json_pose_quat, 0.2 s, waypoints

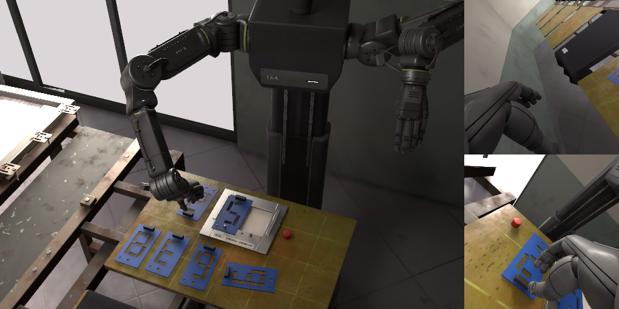R 445 -249 50, -1 1 -100, -97 22 1, 20, tips 12 23 105, 20 56 105, 6 55 105, -9 34 56, -18 33 50. L 447 279 394, 0 0 -100, -100 0 0, 81, tips 13 10 103, 18 -89 104, 3 -90 105, -11 -90 102, -24 -88 86. Base. Camera 1451 146 1221, -71 -18 -68, -22 98 -4
{"right": {"position": [0.445, -0.249, 0.050], "rotation": [0.001, -0.622, 0.783, 0.006], "gripper": 0.020, "thumb": [0.012, 0.023, 0.105], "index": [0.020, 0.056, 0.105], "middle": [0.006, 0.055, 0.105], "ring": [-0.009, 0.034, 0.056], "little": [-0.018, 0.033, 0.050]}, "left": {"position": [0.447, 0.279, 0.394], "rotation": [0.001, 0.707, -0.707, 0.000], "gripper": 0.081, "thumb": [0.013, 0.010, 0.103], "index": [0.018, -0.089, 0.104], "middle": [0.003, -0.090, 0.105], "ring": [-0.011, -0.090, 0.102], "little": [-0.024, -0.088, 0.086]}, "base": [0.000, 0.000, 0.000]}

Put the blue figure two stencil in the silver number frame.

{"right": {"position": [0.447, -0.252, 0.047], "rotation": [0.002, -0.623, 0.782, 0.003], "gripper": 0.021, "little": [-0.018, 0.033, 0.049]}}
